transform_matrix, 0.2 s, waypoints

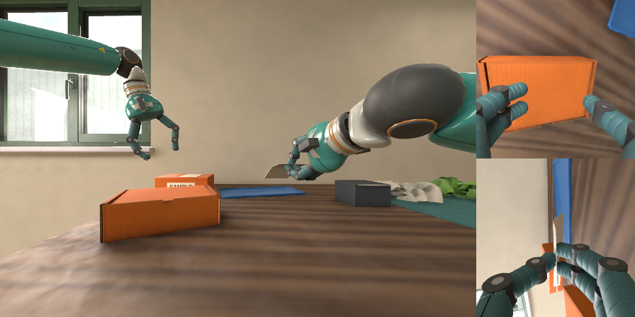R 568 -133 146, 93 18 -30, -30 -7 -95, 0, tips 0 -7 145, 12 7 146, -12 6 146. L 623 216 183, 14 -30 -94, 35 -88 33, 60, tips 0 39 146, 12 -38 146, -12 -38 147. Base. Head 0 0. Camera 183 0 159, 100 0 0, 0 -100 0
right matrix: 0.196 -0.296 0.935 0.568 -0.981 -0.068 0.184 -0.133 0.009 -0.953 -0.304 0.146; gripper: 0.000; thumb: 0.000 -0.007 0.145; index: 0.012 0.007 0.146; middle: -0.012 0.006 0.146
left matrix: 0.926 0.349 0.141 0.623 0.377 -0.875 -0.303 0.216 0.018 0.334 -0.942 0.183; gripper: 0.060; thumb: 0.000 0.039 0.146; index: 0.012 -0.038 0.146; middle: -0.012 -0.038 0.147
base: 0.000 0.000 0.000
head: 0.002 -0.001

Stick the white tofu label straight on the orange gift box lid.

right matrix: 0.230 -0.302 0.925 0.566 -0.973 -0.078 0.217 -0.084 0.007 -0.950 -0.312 0.145; thumb: 0.000 0.002 0.140; index: 0.012 0.000 0.143; middle: -0.012 -0.001 0.143
left matrix: 0.926 0.349 0.142 0.623 0.377 -0.875 -0.304 0.216 0.018 0.335 -0.942 0.183; middle: -0.012 -0.038 0.146
